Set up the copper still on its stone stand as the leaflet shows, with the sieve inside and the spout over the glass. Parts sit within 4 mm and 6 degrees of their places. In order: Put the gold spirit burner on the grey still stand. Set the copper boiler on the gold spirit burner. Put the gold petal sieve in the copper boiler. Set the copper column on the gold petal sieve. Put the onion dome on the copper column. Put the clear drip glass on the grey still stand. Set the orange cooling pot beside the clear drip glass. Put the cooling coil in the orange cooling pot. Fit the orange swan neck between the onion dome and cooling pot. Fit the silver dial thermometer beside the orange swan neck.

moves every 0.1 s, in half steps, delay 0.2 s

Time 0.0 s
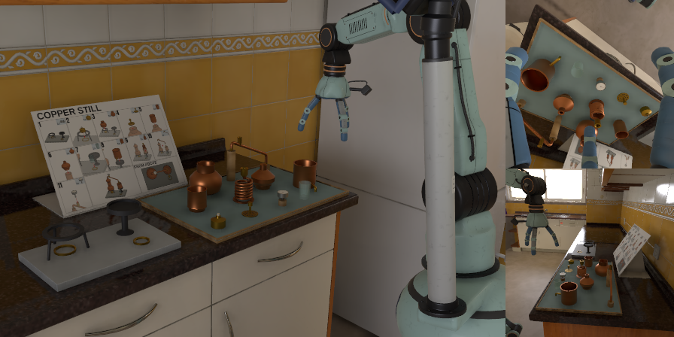C518 R557596644500600500435500424142t500418647i571541647m429541647e600515570

hold
R500494500
R499478501e500480500
R499460501e500458500
R497452503501500501500e500446500
R497456503e501448501
R500466500e498452504
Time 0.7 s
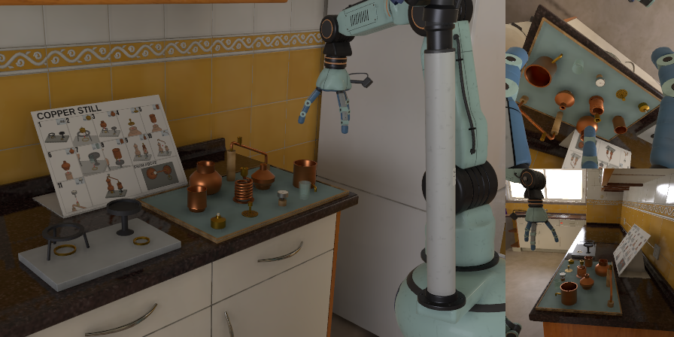C518 R557589644500600500435500424142t500418647i571541647m429541647e600511570

R503484497499500499500e498466504
R503500497
hold
hold
hold
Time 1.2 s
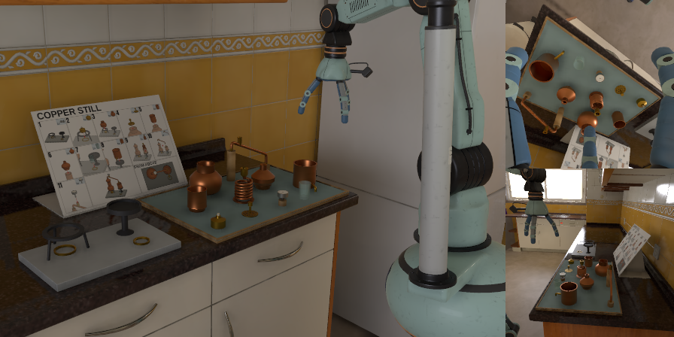C518 R557584644500600499435500424142t500418647i571541647m429541647e600500571

hold
R491506484500504500500t500512500i490494500m510494500
R486512461500512500500
R481518441500520500500t500510499i491495499m509495499
R476522430500528500500t500507499i491495499m509495499
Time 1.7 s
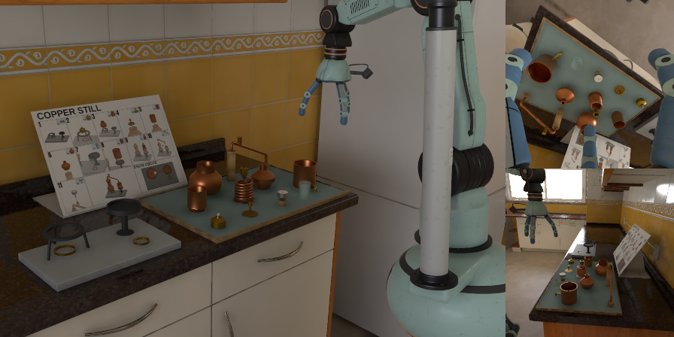C518 R556585641500600500433500425134t500425647i565537647m435537647e600500570

R475524428500532500500t500506500i490495500m510495500
R478524428500534500500t500505500i490494500m510494500
R480522431499532501500t500506500i489494500m511494500
R481524428499532501500t500507500i490494500m510494500
R481526423499530501500t500508500i490494500m510494500
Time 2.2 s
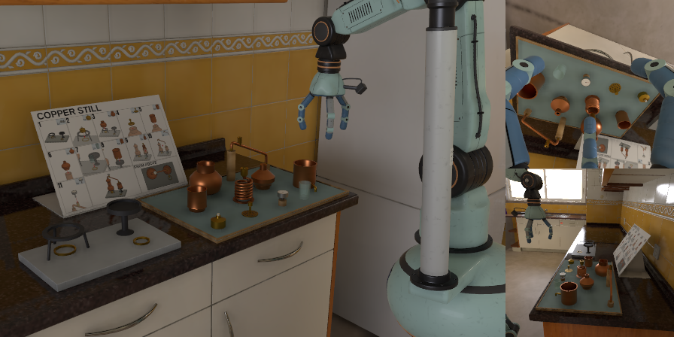C518 R550591622501600501415501447104t500437647i550529647m450529647e604498562

R482526421499526501500t500509500i490494500m510494500
R487520436499518501500t500509500i490494500m510494500
R491516454t500509500i490494500m510494500
R497508476t500511500i490494500m510494500
R499502493t500512500i489494500m511494500
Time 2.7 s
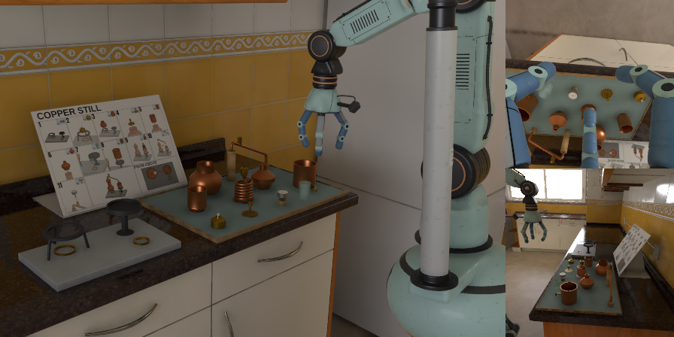C518 R546598603500600501406500467071t500450647i535520647m465520647e610498557

Rt500512500i489494500m511494500
Rt500512500i489494500m511494500
Rt500512500i491495500m509495500
Rt500512500i495497500m505497500
Rt500512500i497498500m503498500 B502502500
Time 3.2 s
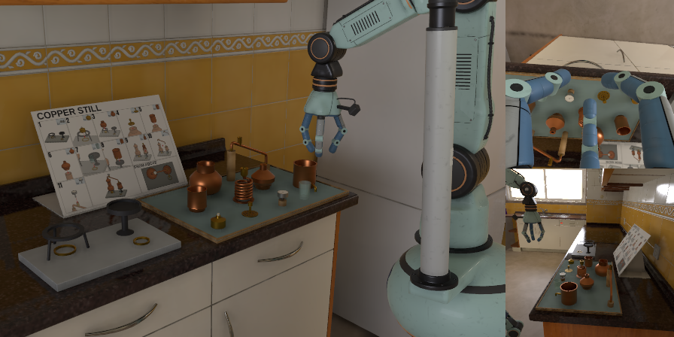C518 R546598601500600500406500467035t500468647i519511647m481511647e610498556

Rt500504498i493496497m507496497 B506506499
Rt500502500i499499500m501499500 B511512497
Rt500504498i495497497m505497497 B515518496
Rt500512496i488493493m512493493 B519522496
Rt500501501i501501501m499501501 B524527495
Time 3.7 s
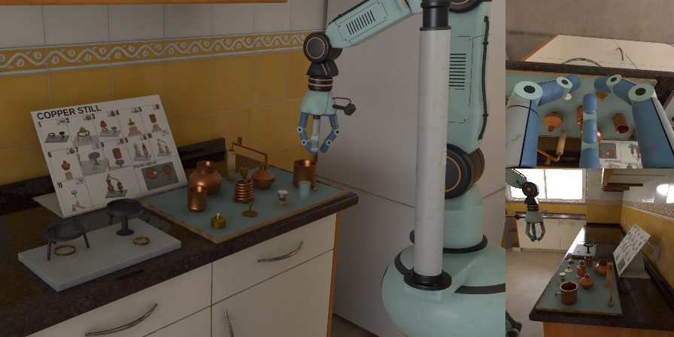C518 R542598601500600500405500468018t500480646i513507646m487507646e607498556

Rt500502500i497498499m503498499 B527530494
Rt500496503i507505504m492505504 B529533493
B531534493
B532535493
Ri503501501m498501501 B532535493
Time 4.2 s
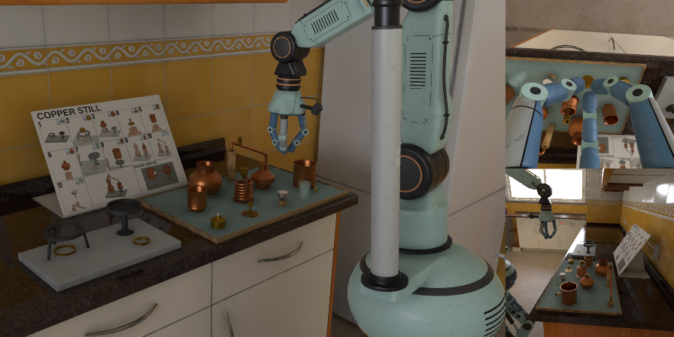C518 R521598600500600500405500470011t500484646i511506645m489506645e587498553

B531535493
B531535493
B528532493
B526529494
B522525495
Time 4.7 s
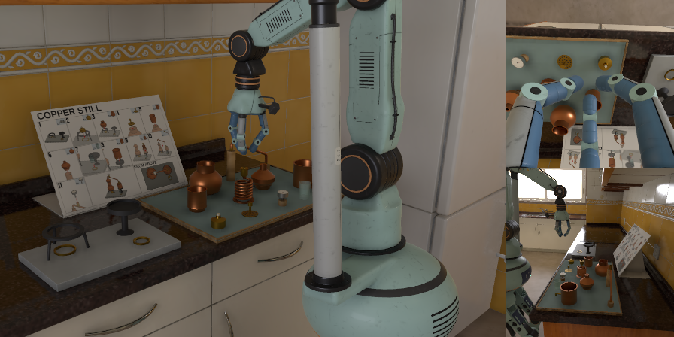C518 R497598599500600500404500472018t500483647i515508647m485508647e561498551

B519521496
B515517497
B510511498
B505506498
hold
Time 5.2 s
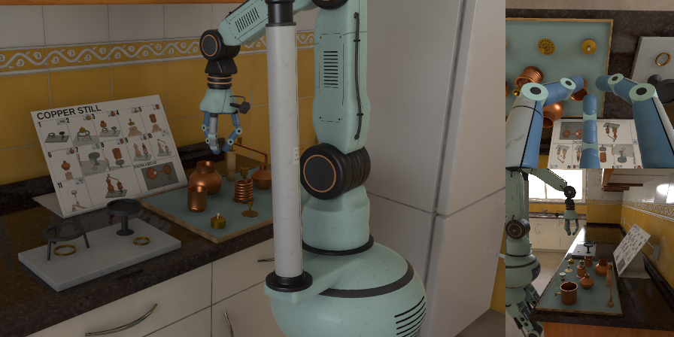C518 R481598599500600500404500474018t500483647i515508647m485508647e544498550

hold
hold
hold
hold
R500520500
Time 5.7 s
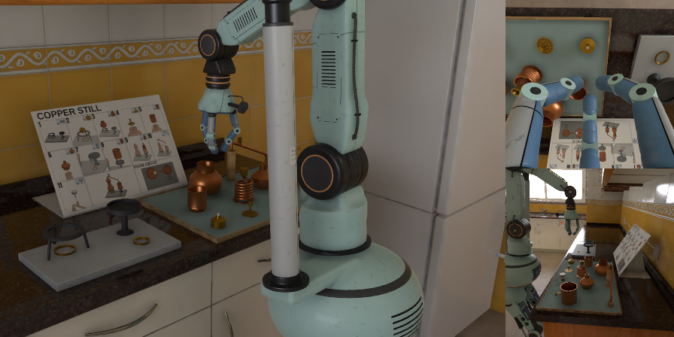C518 R481598599500600500403500474018t500483647i515508647m485508647e542498549

R501542501
R503564503
R502580504
R500590503
R503592503
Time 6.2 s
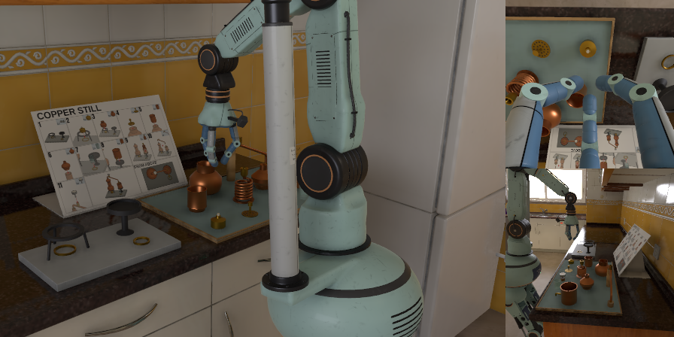C518 R481609599500600500403500474018t500483647i515508647m485508647e539498552

R503588503
R503584503
R501568501
R503546500
R501522499
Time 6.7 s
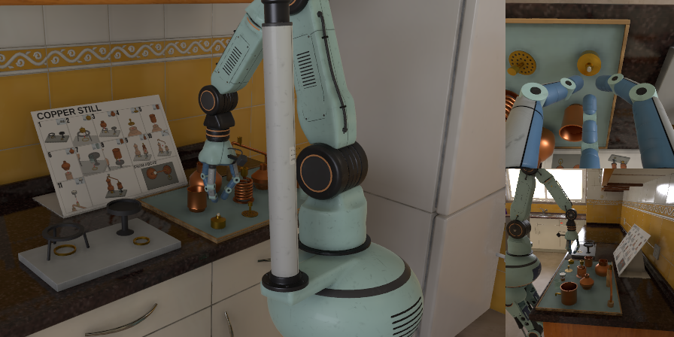C518 R482633600500600499403500474018t500483647i515508647m485508647e525502564

R501508499
hold
hold
R500506500
R503514500
R503520500
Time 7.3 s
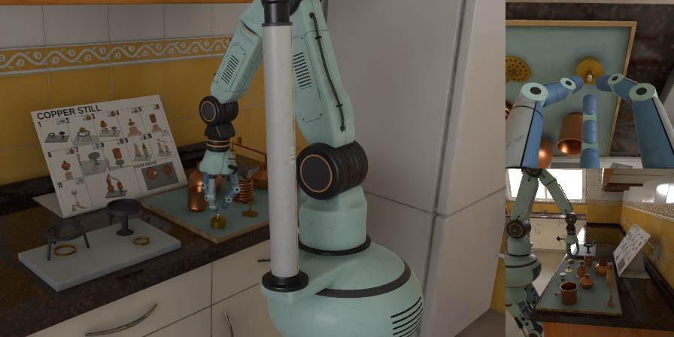C518 R482637600500600500403500474018t500483647i515508647m485508647e521503567

R501520499
R500516500
R500510500
R500506500
hold
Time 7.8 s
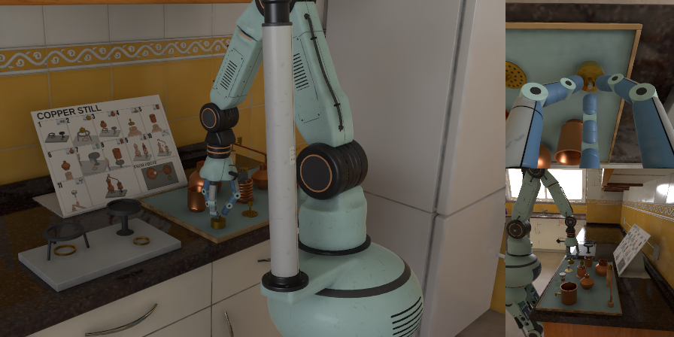C518 R482642600500600500403500474018t500483647i515508647m485508647e518505570

hold
hold
Rt500506500i495498500m504497500
hold
Rt500506500i495497500m505497500
Ri499499500m505498500
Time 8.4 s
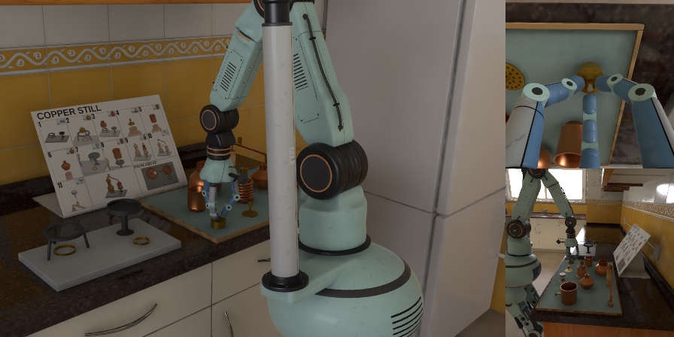C518 R483643599500600500403500474013t500486647i513507647m487507647e517505570

Rt500500499m505498499
Rm505497500
Rt500504498i496497497m503498498
Rt500508497i491495495m506497496
Rt500507498i492495496m505498496
Rm505498497
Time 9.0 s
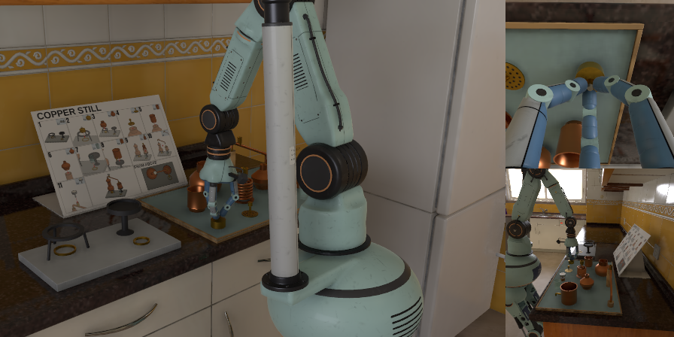C518 R482642600500600500403500474005t500489646i511506647m493504647e518505570

Ri493495497m505497497
hold
Rt500506497
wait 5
R500500500
R500494500
R497482497
R490470490t500506497i492493495m507497496
R472466471
R450468451
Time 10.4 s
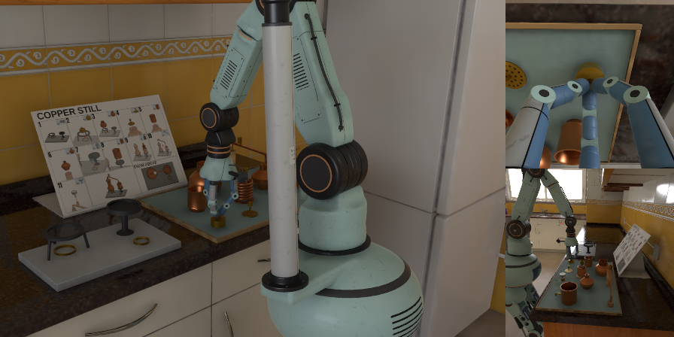C518 R482641599500600500403500474003t500490646i509506647m493503646e519505569

R435474438
R429480433
R422484432
R419484434499502501500
R418484439
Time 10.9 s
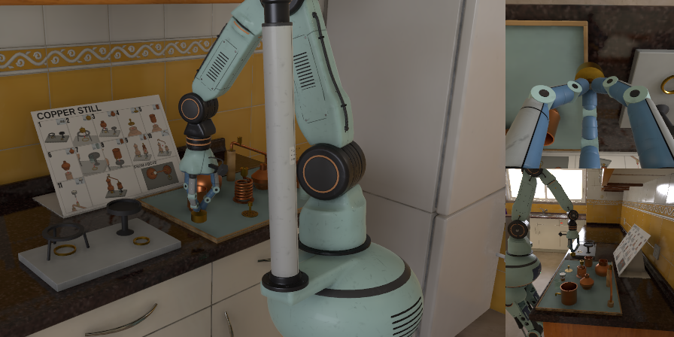C518 R469633586500600501403501474003t500490646i509506647m494503645e519503562

R416484443
R414484446t500507497m506498497
R412482450497500500500
R409482453
R408484457
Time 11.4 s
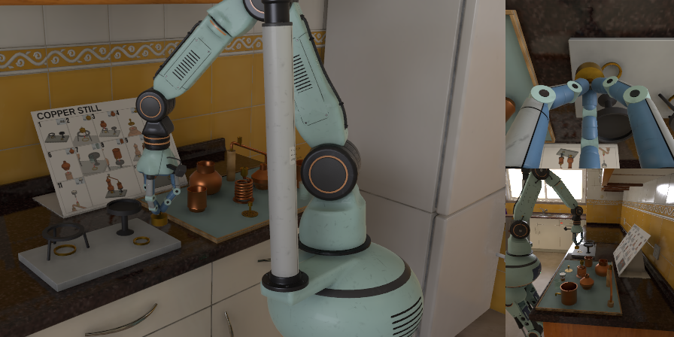C518 R446628570500600501403501475003t500490646i509506647m494503645e509506558

R407484462
R404484465
R402484470
R404484476
R407492479
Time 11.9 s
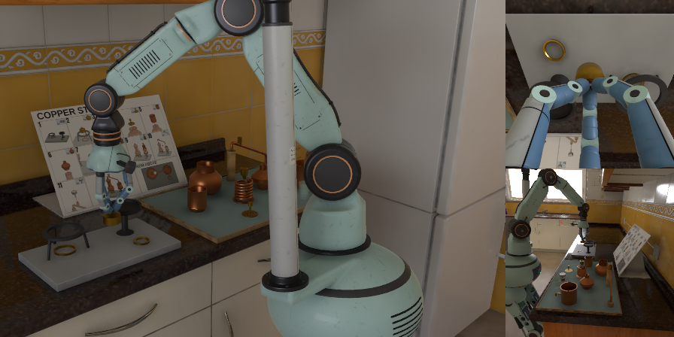C518 R421624558501600500403501475003t500491647i510506647m494504646e494514555

R416504481
R443520488
R470530494m505497498
R490522499
hold
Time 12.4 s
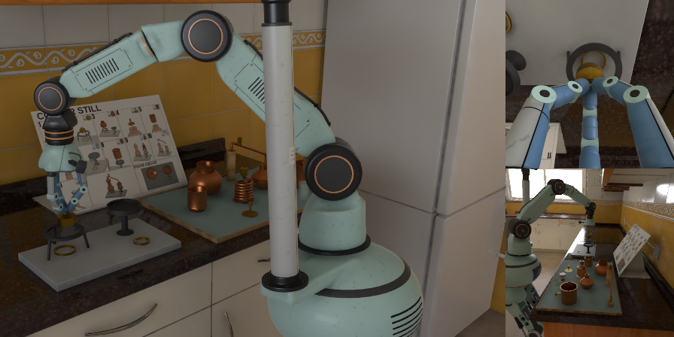C518 R399624552501600500403501475003t500491647i510506647m494504646e478526552

R501500501499500501500
R500500500
hold
hold
R500506503499500504500
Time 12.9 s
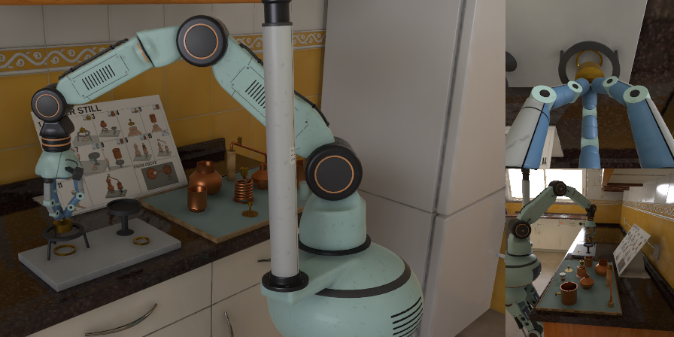C518 R397627552500600499403500475003t500491647i509506647m494503646e477528552

R502520504496500507500
R502550504496500504500
R500572503
R499556501
R500526500
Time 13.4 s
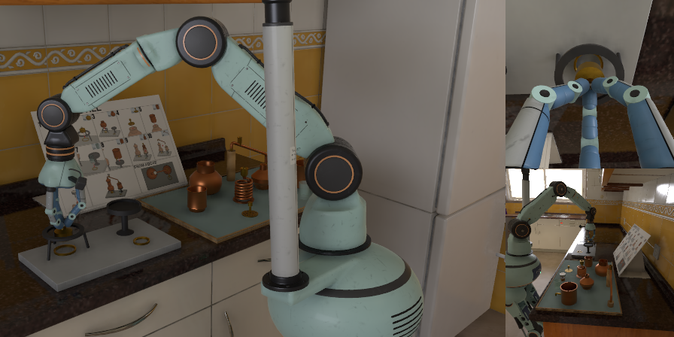C518 R397634553497600497403497475003t500491647i509506647m494503646e476529553

R500508500
R500506500
hold
R500504500
hold
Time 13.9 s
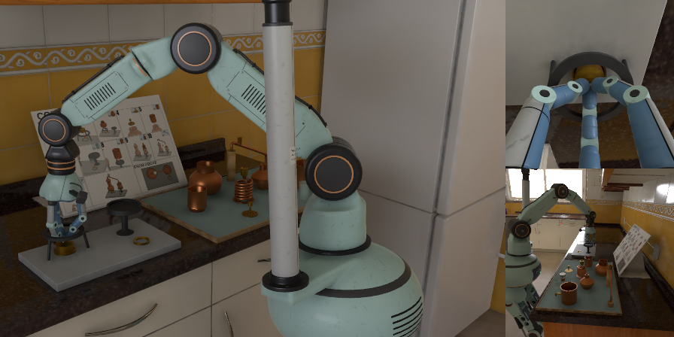C518 R397640553497600497403496475002t500491647i510505647m494503646e473532554

hold
R500502500t500503498i496496497m502499498
R500500500t500499500i499500500m500499500
R500498500t500498500i502501500m498501500
R499496501t500497500i502501500m497502500
R499494501
R500492500t500499500
R500488500i499500500
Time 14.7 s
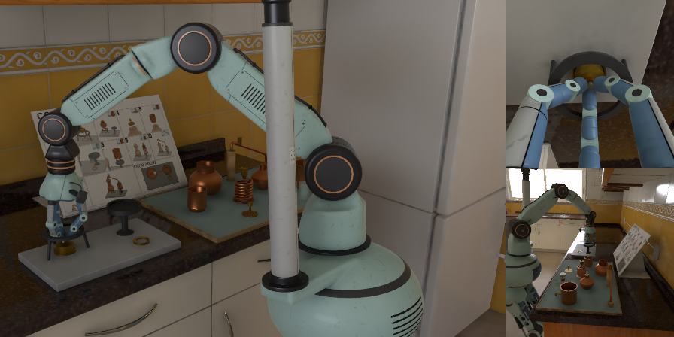C518 R397639553497600497403496475006t500488647i512507647m493504645e474532554

R500486500m498501501
R500490500m498501501
hold
hold
hold
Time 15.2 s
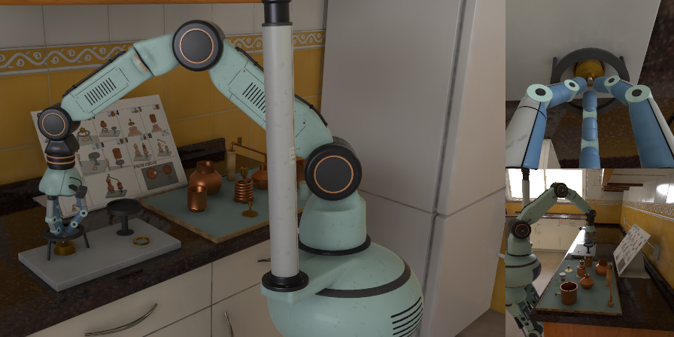C518 R397637553497600497403496475009t500487647i511507647m490506646e475530554

R503478503t500489500i510505500m489506500
R507456510t500477500i520511500m479512500
R522450532t500472500i526515500m474515500
R538454558t500479500
R550468575
R556480586
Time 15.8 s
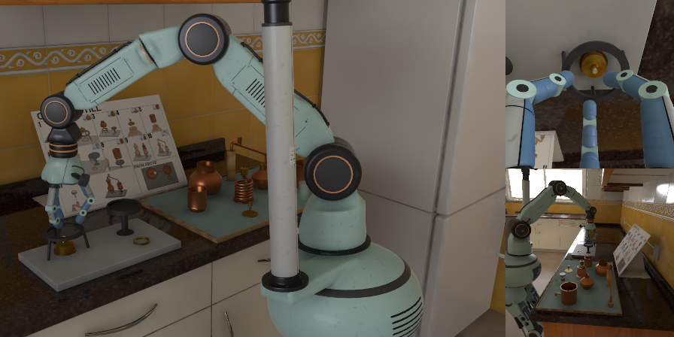C518 R399629556497600497403496475049t500466647i527516647m473516647e479526555

R558490587501500499500m498501500
R559494589
R559496589
R559496589503500497500
R559496589
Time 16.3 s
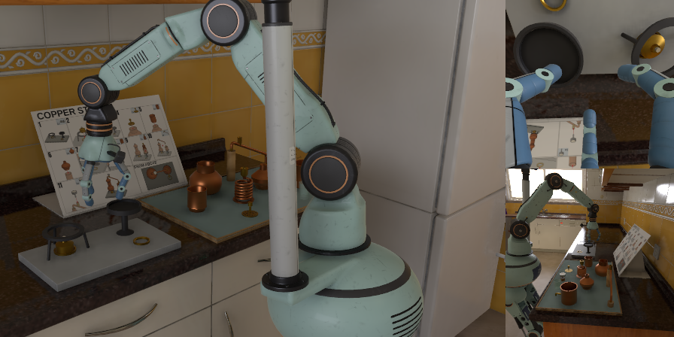C518 R414624579497600497403496475073t500455647i538522647m462522647e490518564

R559496589
R558496587
R559496589503500497500
R561496590
R558496587
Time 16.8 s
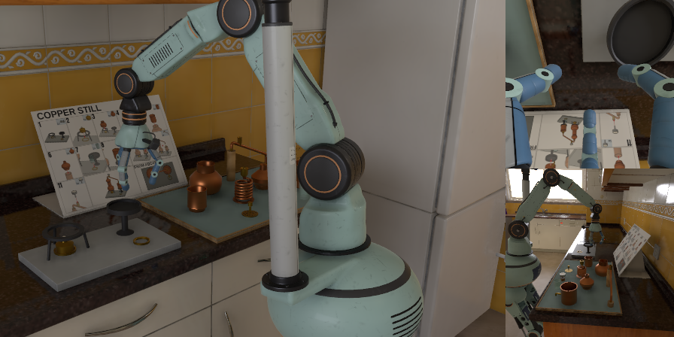C518 R430623603497600498403497475073t500455647i539522647m462522647e499515572

R559496589501500499500
R561496590
R561496590503500497500
R558496587
R558496587
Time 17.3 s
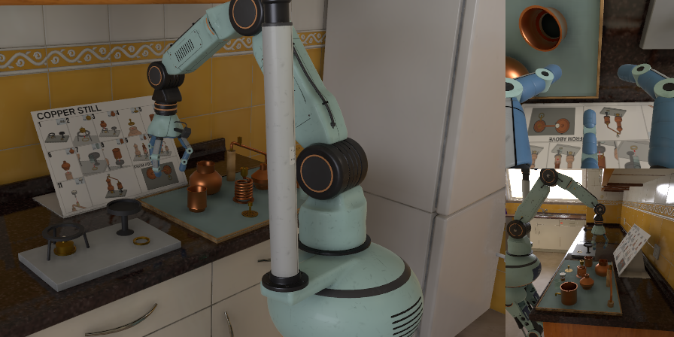C518 R446622628498600498403498475073t500455647i539522647m462522647e505515581

R559498589
R558500587
R555502582501500499500
R544510567
R528516543
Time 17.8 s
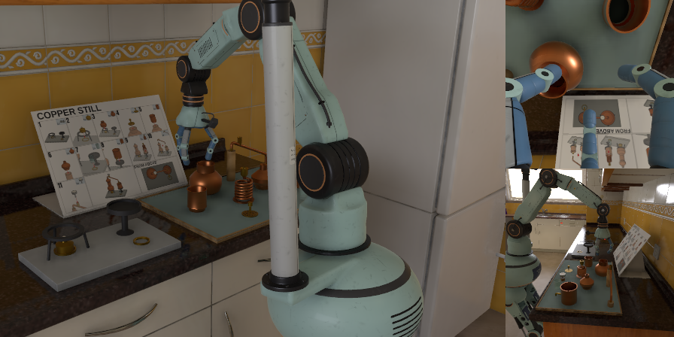C518 R462621652499600499403499475073t500455647i539522647m462522647e509518591

R513510521
R504504507
R500500500
hold
R499502499t500505500i496497500m504498500
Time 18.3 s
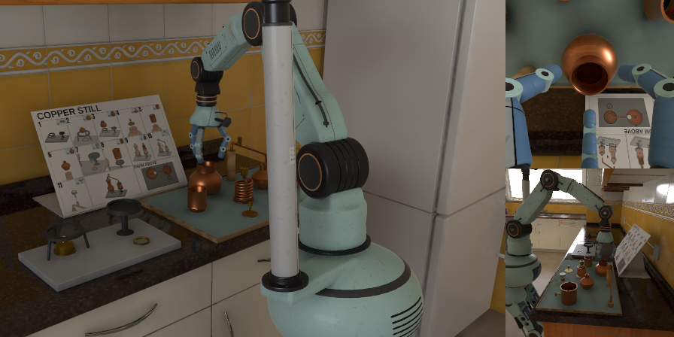C518 R469623663500600499403499474073t500455647i539522647m462522647e511521597

R499512499
R500522500501500499500t500506500i495497500m504498500
R499530501t500506500i495497500m505497500
R499534501t500506500i495497500
R500528500t500506500i495497500m505497500
R500518500t500506500i495497500m505497500
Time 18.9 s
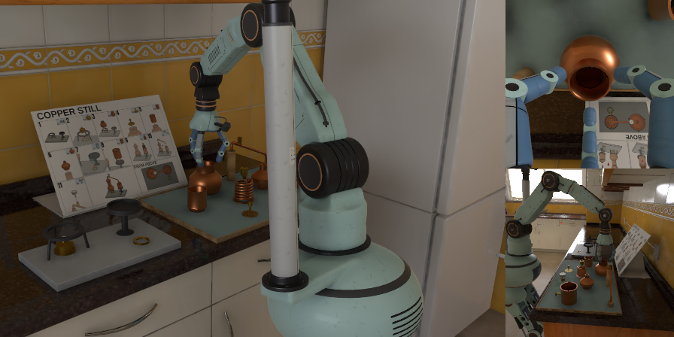C518 R469627663500600500403500474061t500462647i534519647m466520647e510523598

R500508500t500501500i495497500m505497500
Rt500500499i499500500m505497500
Rt500510497i489494496m510494497
Rt500520493i479488491m519489491
Rt500526490i471484485m527485486
hold
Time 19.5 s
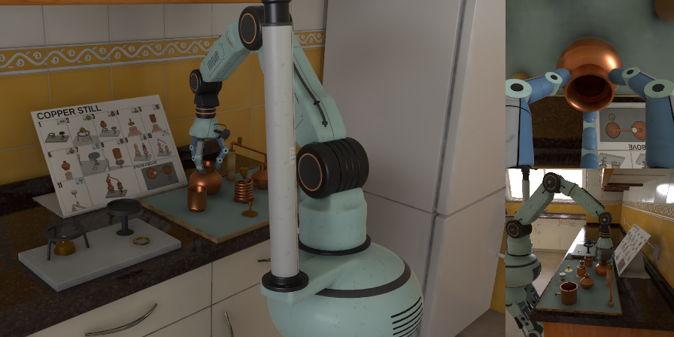C518 R469632663500600500403500474050t500466647i529516647m472516647e509524600

Ri472483486
Rt500523491
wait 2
R497478497
R494454492
R487432479
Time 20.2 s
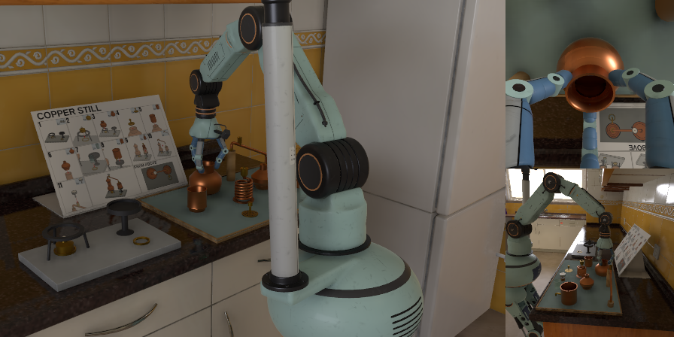C518 R469632663500600500403500474048t500469646i528517646m473516646e509524600

R479426464
R466432446i473482486
R454442432
R448456424
R445466418
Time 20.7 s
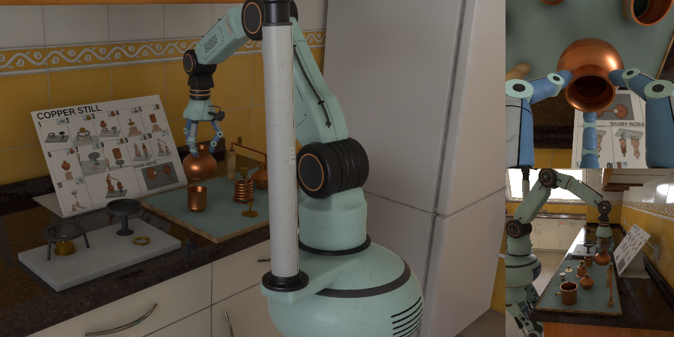C518 R464616655500600501403500474048t500469646i528517647m473516646e511517591

R445474415
R444480414
R444484414
R444488414
R442492413
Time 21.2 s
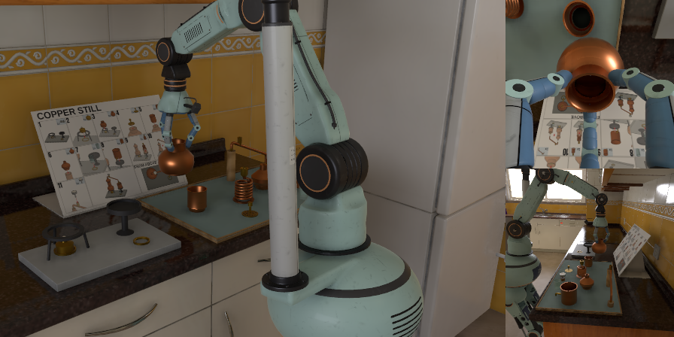C518 R449607633501600501403501474048t500469646i528517647m473516646e509511578

R442496413
R444498414
R444498414
R442500413
R444502414
